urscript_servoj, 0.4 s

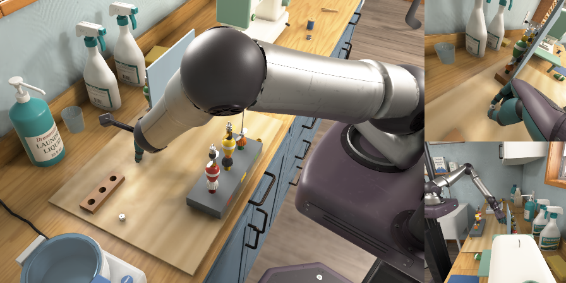R joints -60 67 -39 99 -23 13 134, 568 162 906, 29 17 -94, 50 -87 0, 3, tips 15 33 125, 16 59 127, 6 43 74, -10 40 66, -21 39 59. Torso joints 815. Base. Camera 11 580 1608, 43 -57 -70, -79 -61 0
servoj([-1.0467, 1.1747, -0.6848, 1.7273, -0.3962, 0.2196, 2.3381])
rq_move(246)
set_thumb([0.015, 0.033, 0.125])
set_index([0.016, 0.059, 0.127])
set_middle([0.006, 0.043, 0.074])
set_ring([-0.010, 0.040, 0.066])
set_little([-0.021, 0.039, 0.059])
set_torso([0.815])
set_base([0.000, 0.000, 0.0000])

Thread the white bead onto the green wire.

servoj([-1.0486, 1.1558, -0.6881, 1.7417, -0.4020, 0.2184, 2.3286])
rq_move(255)
set_thumb([0.016, 0.041, 0.123])
set_index([0.017, 0.050, 0.124])
set_middle([0.006, 0.043, 0.070])
set_ring([-0.010, 0.040, 0.062])
set_little([-0.021, 0.039, 0.056])
